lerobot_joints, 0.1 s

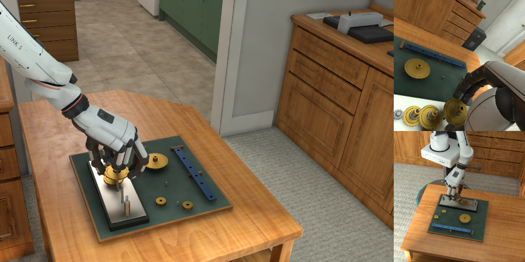R joints -59 20 122 -75 44 105, 426 384 108, 1 0 -100, 99 -10 1, 54, tips 21 29 176, 34 104 178, 9 105 177, -14 60 80, -31 59 72. Torso joints 520. Base. Camera 506 -515 792, 11 84 -53, 99 -9 7
{"j1.pos": -58.8, "j2.pos": 20.0, "j3.pos": 122.4, "j4.pos": -75.2, "j5.pos": 44.4, "j6.pos": 105.4, "grip.pos": 40, "thumb_x.pos": 21.2, "thumb_y.pos": 29.1, "thumb_z.pos": 176.4, "index_x.pos": 33.6, "index_y.pos": 104.4, "index_z.pos": 178.1, "middle_x.pos": 9.1, "middle_y.pos": 105.3, "middle_z.pos": 177.5, "ring_x.pos": -14.4, "ring_y.pos": 59.9, "ring_z.pos": 79.7, "little_x.pos": -31.0, "little_y.pos": 59.3, "little_z.pos": 72.4, "t1.pos": 520.3, "forward.pos": 0.0, "left.pos": 0.0, "turn_left.pos": 0.0}

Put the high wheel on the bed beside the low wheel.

{"j1.pos": -58.8, "j2.pos": 20.6, "j3.pos": 122.5, "j4.pos": -75.9, "j5.pos": 44.0, "j6.pos": 106.6, "grip.pos": 29, "thumb_x.pos": 21.7, "thumb_y.pos": 40.8, "thumb_z.pos": 174.5, "index_x.pos": 33.3, "index_y.pos": 99.2, "index_z.pos": 176.6, "middle_x.pos": 9.0, "middle_y.pos": 99.9, "middle_z.pos": 176.2, "ring_x.pos": -14.7, "ring_y.pos": 59.7, "ring_z.pos": 79.8, "little_x.pos": -30.3, "little_y.pos": 59.2, "little_z.pos": 72.2, "t1.pos": 520.3, "forward.pos": 0.1, "left.pos": 0.0, "turn_left.pos": 0.0}
